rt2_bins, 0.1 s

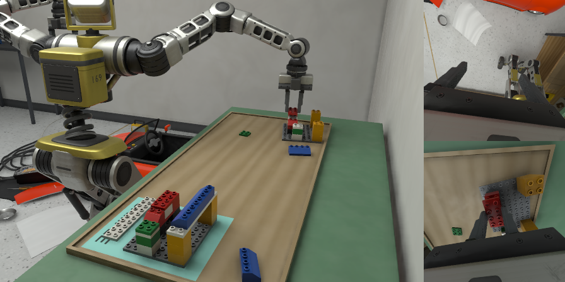R 282 -631 909, 0 1 -100, 19 -98 -1, 31. L 289 364 1074, 0 0 -100, 0 -100 0, 110. Base. Camera -951 -834 1272, 86 36 -37, 38 -92 0

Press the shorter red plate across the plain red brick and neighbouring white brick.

0 129 128 127 128 128 128 255 128 128 128 128 128 128 0 128 128 128
